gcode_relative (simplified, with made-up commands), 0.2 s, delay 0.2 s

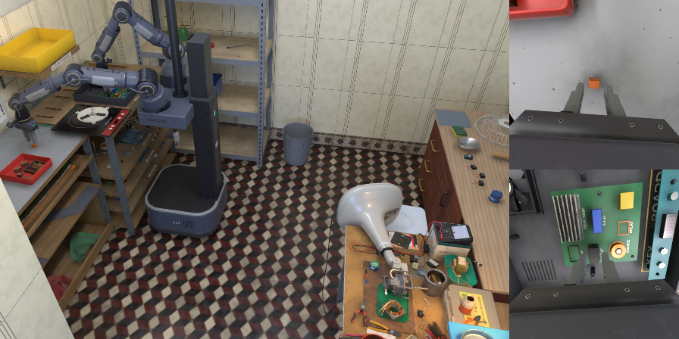R 471 -101 70, 0 -9 -100, -100 -1 0, 25. L 633 449 42, -1 0 -100, 98 -21 -1, 34. Base. Camera -838 2051 1316, 14 -77 -62, -98 -19 1

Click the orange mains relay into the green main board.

T2 G91 G1 X0.1 Y0.0 Z-7.0 A0.0 B-0.3 C0.3 S33.5
